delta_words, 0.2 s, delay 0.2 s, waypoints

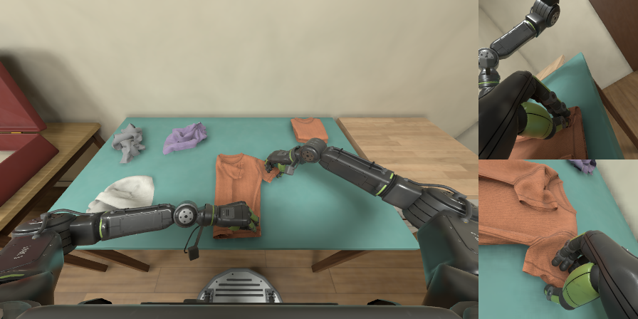R 150 553 423, 0 100 0, -73 0 68, 30, tips 15 24 124, 21 68 125, 4 69 125, -13 70 122, -28 72 109. L 46 544 188, 57 82 3, -82 58 -5, 0, tips 14 -37 125, 23 -47 125, 7 -50 127, -10 -43 56, -22 -42 51. Base. Head 0 48. Camera 1369, 0 74 67, 100 0 0

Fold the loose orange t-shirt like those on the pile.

R right 1 down 2 near 1 ccw 1 close 8t500505500i500497500m500496500r500493500l500495500 L left 1 tipaway 0t506461481i495515493m497520488r500500500l500500500 B501500500 E501500
